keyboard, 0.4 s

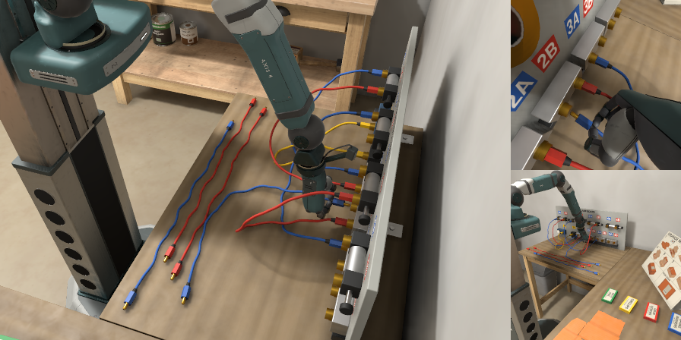R 179 820 708, 49 76 44, -34 63 -70, 0, tips 18 34 107, 19 51 109, 6 45 62. Base. Camera 874, 0 71 71, 100 0 0

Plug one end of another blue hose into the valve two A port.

> d6 r1 s2
